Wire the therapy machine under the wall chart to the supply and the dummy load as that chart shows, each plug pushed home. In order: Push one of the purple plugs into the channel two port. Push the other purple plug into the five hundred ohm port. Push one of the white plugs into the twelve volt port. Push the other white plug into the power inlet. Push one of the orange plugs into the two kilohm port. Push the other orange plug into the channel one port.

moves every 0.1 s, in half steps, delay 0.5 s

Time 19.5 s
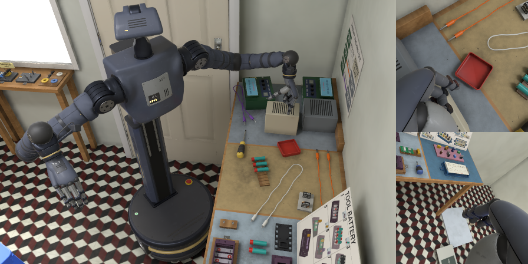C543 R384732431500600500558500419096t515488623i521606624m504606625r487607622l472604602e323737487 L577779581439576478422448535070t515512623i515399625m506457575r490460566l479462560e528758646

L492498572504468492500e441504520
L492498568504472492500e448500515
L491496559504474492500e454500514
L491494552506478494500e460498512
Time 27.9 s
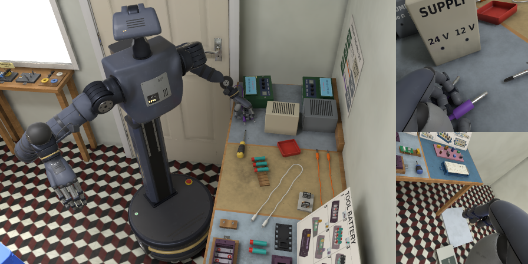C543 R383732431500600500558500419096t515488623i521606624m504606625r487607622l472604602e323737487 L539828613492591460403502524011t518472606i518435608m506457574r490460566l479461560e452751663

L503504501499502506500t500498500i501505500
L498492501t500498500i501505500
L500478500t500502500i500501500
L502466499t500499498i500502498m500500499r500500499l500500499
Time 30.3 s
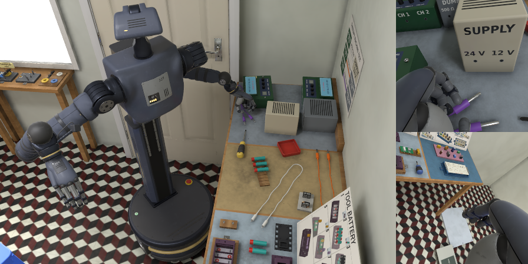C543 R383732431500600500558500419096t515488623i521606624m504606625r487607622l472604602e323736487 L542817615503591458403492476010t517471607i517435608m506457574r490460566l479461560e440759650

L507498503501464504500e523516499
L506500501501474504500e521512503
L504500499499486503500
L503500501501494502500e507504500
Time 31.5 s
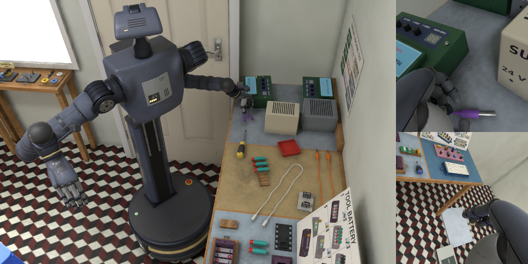C543 R383732431500600500558500419096t515488623i521606624m504606625r487607622l472604602e323736487 L546816616519592467437486424010t517471607i517435608m506457574r490460566l479461560e445771641

L500528500
L500526500e503502498
L500524500e506498506
L500514500e506498506
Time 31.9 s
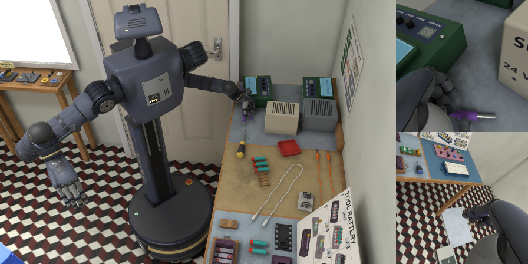C543 R384732431500600500558500419096t515488623i521606624m504606625r487607622l472604602e323737487 L548823617518592466437484424010t517471607i517435608m506457574r490460566l479461560e448771644

L497512499
Li499498502
Li499497503
Lt500499500
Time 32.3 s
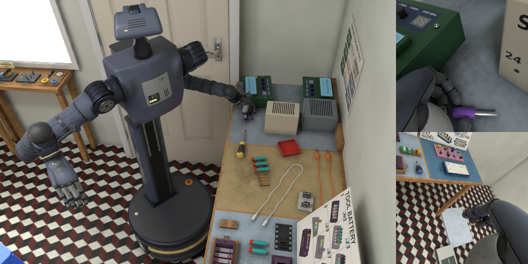C543 R383732431500600500558500419096t515488623i521606624m504606625r487607622l472604602e323736487 L549828617519592466437485424010t517471607i518436607m506457574r490460566l479461560e448772643

L497510499t500495500i500502502
L499506498i500503502
L499506498t500496500
L499506498i500504501
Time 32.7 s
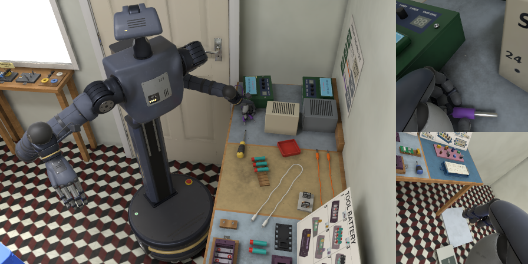C543 R383732431500600500558500419096t515488623i521606624m504606625r487607622l472604602e323737487 L549829617520592466437486424010t518471607i518436606m506457574r490460566l479461560e449771644

L499498498t500501499i500500501
L499484498t500498498i500503499m500500498r500500498l500500498
L500468500t501494496i501506497m500500497r500500497l501500497
L500462500t501495498i501505498m500500497r500500497
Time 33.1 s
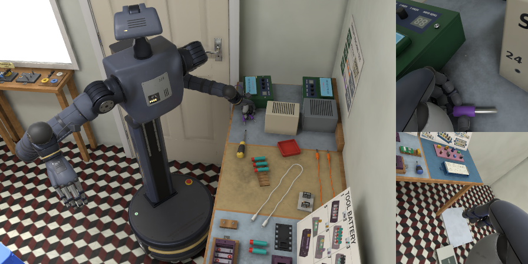C543 R383732431500600500558500419096t515488623i521606624m504606625r487607622l472604602e323737487 L549828617519592466437485424005t518467607i518438607m506457574r490460566l479461560e449771644

L500472500t501496499i501504499m500500497r500500497l501499497
L500488500t499500502i500502502m500500503r500500503l500500502
Lt499500502
Lt499499502i500503502
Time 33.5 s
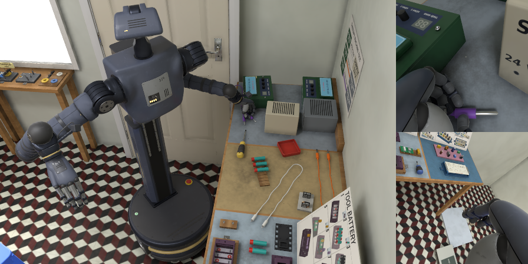C543 R384732431500600500558500419096t515488623i521606624m504606625r487607622l472604602e323737487 L549826617519592466437484424002t518466606i518440607m506457573r490460565l478461559e449771645

L500500500t500504501i499497501
L498500497503506501500t500510502i498489500
L496500493506514501500t500510501
L491498487511526502500
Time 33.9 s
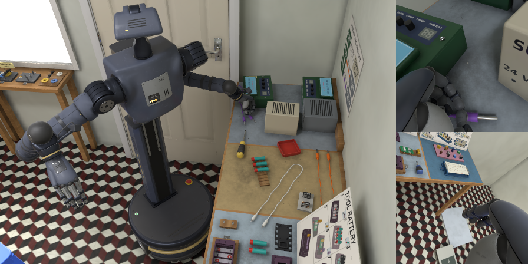C543 R383732431500600500558500419096t515488623i521606624m504606625r487607622l472604602e323736487 L548821617518592466437484424000t518462605i519445607m506457572r490460565l479461558e449770646

L486498483516538502500t500502499
L484498479518544502500i500499500
L483498478519548504500e527464545
L482498476519548504500e533462546
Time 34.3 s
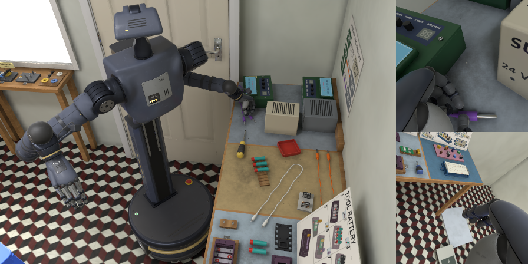C543 R383732431500600500558500419096t515488623i521606624m504606625r487607622l472604602e323736487 L548821616517593467435485425005t517468607i518439608m506457574r490460566l479461559e449769647

L483498475519548504500e535464542
L485500477519546504500e533472531
L487502480517542503500e519488514
L488508486511532502500e507498503
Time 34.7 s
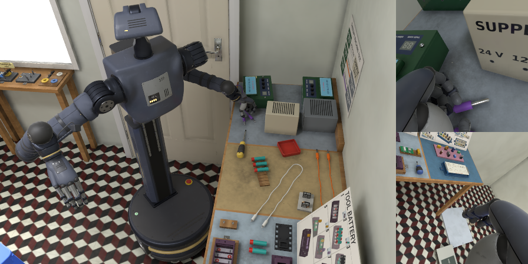C543 R383732431500600500558500419096t515488623i521606624m504606625r487607622l472604602e323737487 L545821613507597475416492446011t517471607i517435608m506457574r490460566l479461559e451764653

L491512489508520502500
L494520494
L498526497500502500500
L500528500
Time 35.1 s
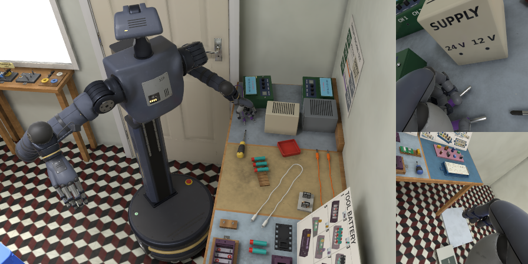C543 R384732431500600500558500419096t515488623i521606624m504606625r487607622l472604602e323736487 L541821608497599489403495478011t517472606i518434608m506457574r490460566l479461559e458757662

L500528500
L500518500
L500506500
hold
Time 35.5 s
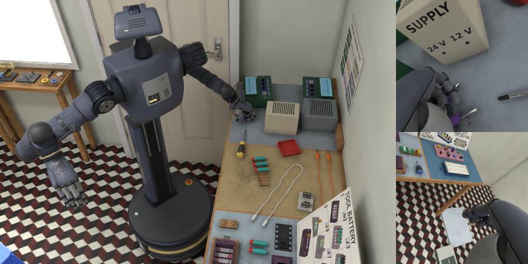C543 R383732431500600500558500419096t515488623i521606624m504606625r487607622l472604602e323737487 L539825606495600495401495490011t517472606i518434608m506457574r490460566l479461559e460757662

hold
Lt500495500i500504501
L500500500
Li500505500
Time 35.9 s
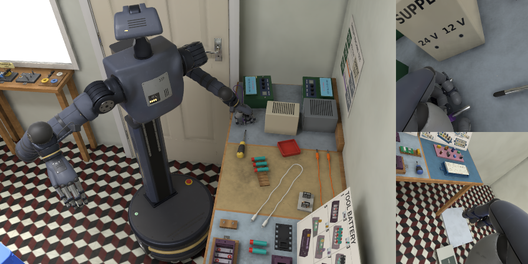C543 R383732431500600500558500419096t515488623i521606624m504606625r487607622l472604602e323737487 L539829606496600495401495490011t517472606i518435607m506457574r490460566l479461559e459760660

L498502501t500498500i501505500
L490502499i501505500
L481500496t500498500i500505500
L477500494t500498500i500505500
L477498494t500497500i500505500
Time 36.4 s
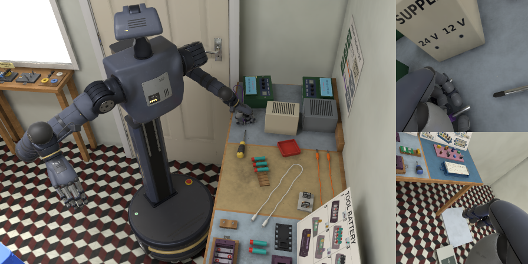C543 R383732431500600500558500419096t515488623i521606624m504606625r487607622l472604602e323737487 L539829606496600494401495490005t517467607i518438608m506457574r490460566l479461559e459760660

L478498495t500497500i501505500
L481500496t500500499i500501499r500500499
L488500496t501497497i501503497m500500498r500500498l500500498
Lt501495496i501505496m500500497r500500497
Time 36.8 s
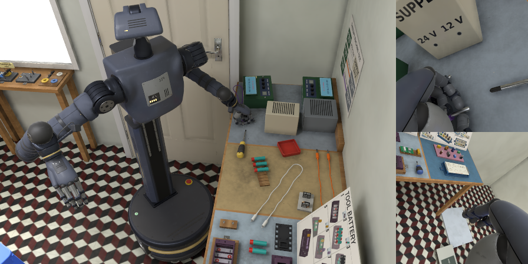C543 R384732431500600500558500419096t515488623i521606624m504606625r487607622l472604602e323737487 L536829606495600495401495490000t517465607i519444608m506457574r490460566l479461559e457759660

Li501504497m500500497r500500497l501500497
Lt501494498i501505498m500500497r500500497
Lt500496498i500504498
Lt500499499i500501499m500500501r500500501l500500501
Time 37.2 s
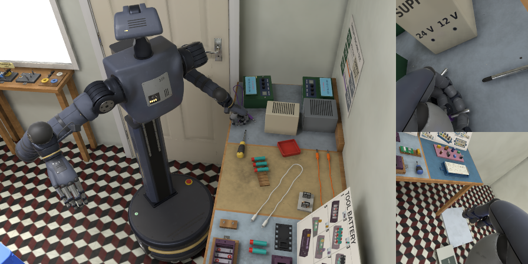C543 R383732431500600500558500419096t515488623i521606624m504606625r487607622l472604602e323737487 L532829604495600495401495490000t517465607i519446608m506457574r490460566l479461559e452758658

Lt500501500i500499500
Lt500502500i500498500
Lt500504502i500497500l500500501
Lt500505501i499496499
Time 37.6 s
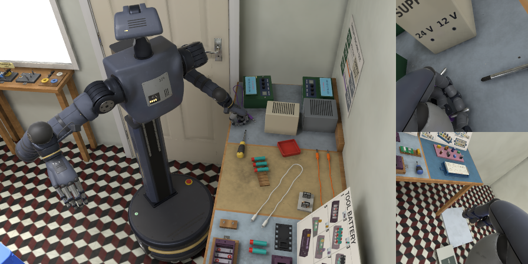C543 R384732431500600500558500419096t515488623i521606624m504606625r487607622l472604602e323737487 L532829604495600495401495490000t518463606i519447607m506457570r490460562l479461556e452758658

Lt500506500i499491500m500500501r500500501l500500501
Lm500500502r500500502l500500501
Lt500502500i499494501l500500502
Lm500500502
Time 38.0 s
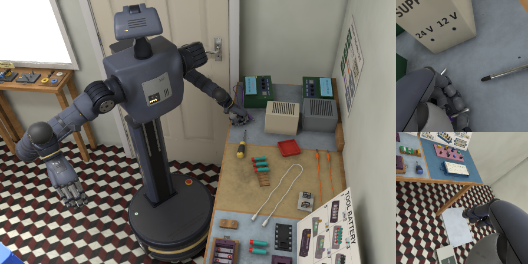C543 R383732431500600500558500419096t515488623i521606624m504606625r487607622l472604602e323737487 L532828604495600495401495490000t517465606i519445607m506457571r490460563l479461557e452758658

hold
L500498500
L500494500
L501478502e508488512
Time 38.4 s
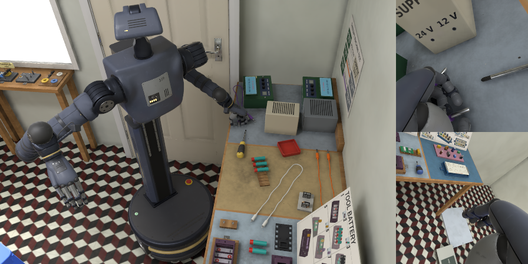C543 R383732431500600500558500419096t515488623i521606624m504606625r487607622l472604602e323737487 L532828604495600495401495490010t517472606i518436607m507457573r490460565l479461558e452758658

L503462505500498500500
L509464511493490497500r500500501
L513474516487480494500
L519482521481470493500
L524488525477464491500
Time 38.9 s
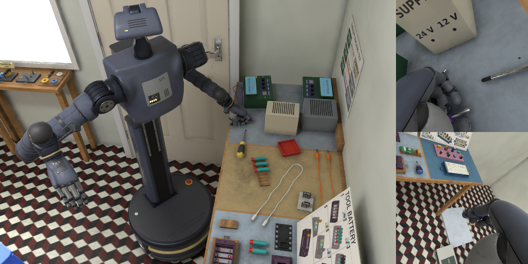C543 R383732431500600500558500419096t515488623i521606624m504606625r487607622l472604602e323737487 L532828604495600494401495490011t517472607i517434608m507457574r490460565l479461560e452758658

L526490528476460489500
L524490530476460489500e470512472
L522492526477462491500e488502489
L521494525480466492500e493502493
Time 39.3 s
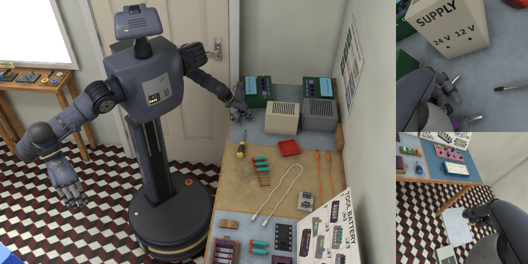C543 R384732431500600500558500419096t515488623i521606624m504606625r487607622l472604602e323737487 L534821606498599489402496483011t517472607i517434608m507457574r490460566l479461560e450755659

L518494519486476493500e496504493
L512496511491484497500e498504497
L505498504494492499500
hold
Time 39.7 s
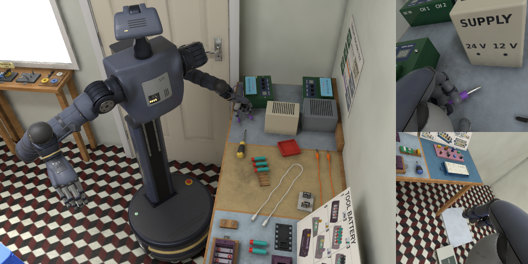C543 R383732431500600500558500419096t515488623i521606624m504606625r487607622l472604602e323737487 L539818612511596473410497456011t517472607i517434608m507457574r490460566l479461560e443758654

hold
hold
L515514505
L528528506502498499500
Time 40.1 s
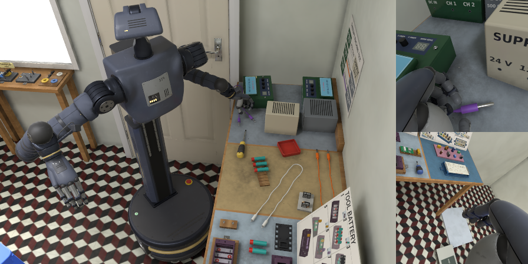C543 R384732431500600500558500419096t515488623i521606624m504606625r487607622l472604602e323737487 L543817615521591465421495439011t517472607i517434608m507457574r490460566l479461560e442758653

L525530505
L514530503
L506528501
L501526502
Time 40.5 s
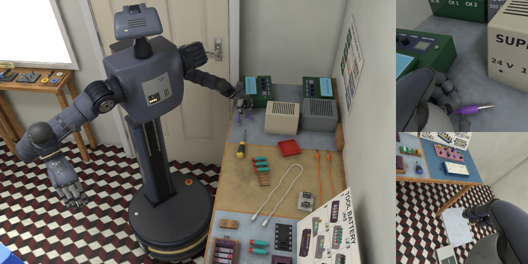C543 R383732431500600500558500419096t515488623i521606624m504606625r487607622l472604602e323737487 L544817615522591464421495439011t517472607i517434608m507457574r490460566l479461560e442758653

L500526500e505508497
L500524500e505506497
L501514502e502504496
L500504500
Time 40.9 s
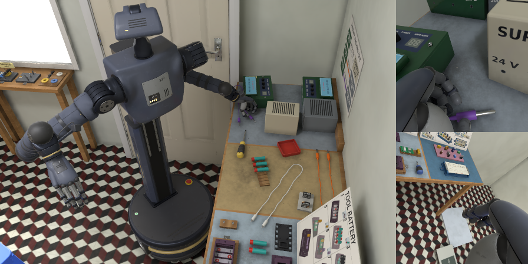C543 R384732431500600500558500419096t515488623i521606624m504606625r487607622l472604602e323737487 L548824616522591465422495438011t517472607i517434608m507457574r490460566l479461560e445763651

hold
hold
Lt500499500i500500501
Lt500495500i500504501
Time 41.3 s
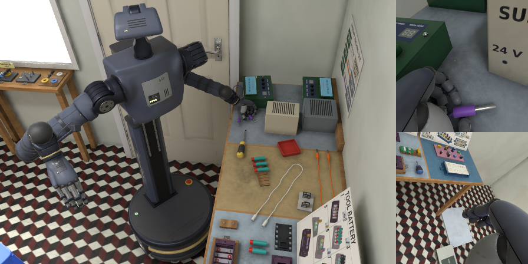C543 R384732431500600500558500419096t515488623i521606624m504606625r487607622l472604602e323737487 L549829617523591465422496438011t517472607i518435607m507457574r490460566l479461560e446765650

hold
Li501505500
Lt500498500i501505500
Li501505500
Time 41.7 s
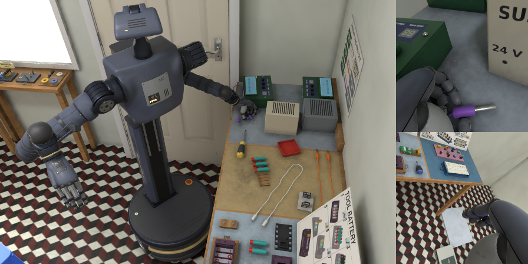C543 R383732431500600500558500419096t515488623i521606624m504606625r487607622l472604602e323737487 L549829617523591465422496438011t517472607i518435607m507457574r490460566l479461560e446765649

Lt500502499i500501500
Lt500497498i500504498m500500499r500499498l500500499
Lt501493497i501507497m500500497r500500497l500500497
Lt501492497i501507497l501500497
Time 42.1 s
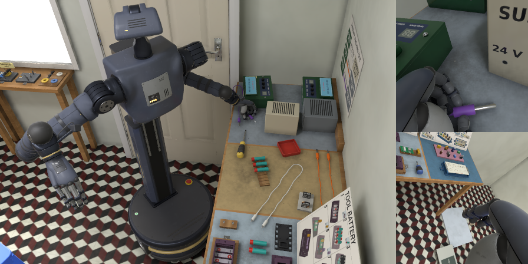C543 R383732431500600500558500419096t515488623i521606624m504606625r487607622l472604602e323737487 L549829617523591465422496438004t517467607i518439608m507457574r490460566l479461560e446765650

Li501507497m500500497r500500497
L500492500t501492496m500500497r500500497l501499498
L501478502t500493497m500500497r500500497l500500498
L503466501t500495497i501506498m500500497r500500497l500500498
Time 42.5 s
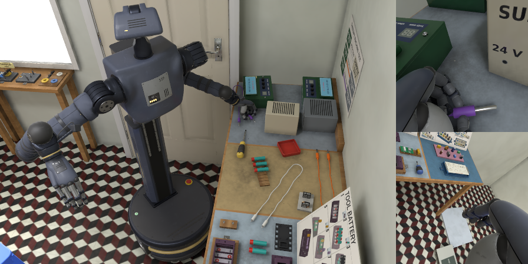C543 R383732431500600500558500419096t515488623i521606624m504606625r487607622l472604602e323737487 L549829617523591465422496438003t517467606i518442607m507457574r490460565l478461559e446765649

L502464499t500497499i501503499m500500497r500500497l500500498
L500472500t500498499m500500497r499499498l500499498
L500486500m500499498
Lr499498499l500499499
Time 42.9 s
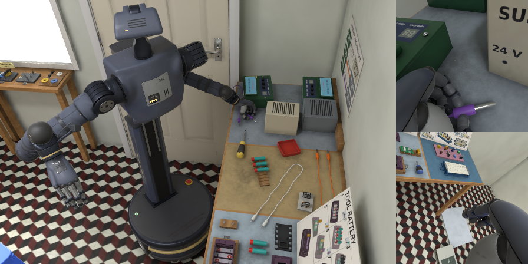C543 R383732431500600500558500419096t515488623i521606624m504606625r487607622l472604602e323737487 L548828617522591465422495438001t518466606i518442607m507457569r491460561l479460556e446765650

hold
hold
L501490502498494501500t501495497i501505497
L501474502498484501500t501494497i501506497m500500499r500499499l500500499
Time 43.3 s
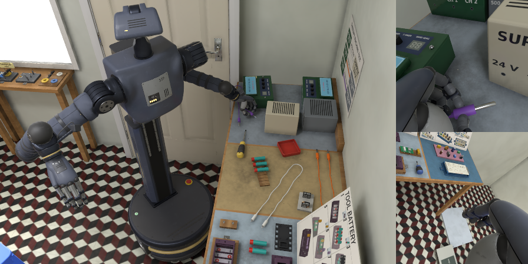C543 R383732431500600500558500419096t515488623i521606624m504606625r487607622l472604602e323737487 L549821617522591465422496438002t517466606i519442608m507456566r490460558l479460553e446762652

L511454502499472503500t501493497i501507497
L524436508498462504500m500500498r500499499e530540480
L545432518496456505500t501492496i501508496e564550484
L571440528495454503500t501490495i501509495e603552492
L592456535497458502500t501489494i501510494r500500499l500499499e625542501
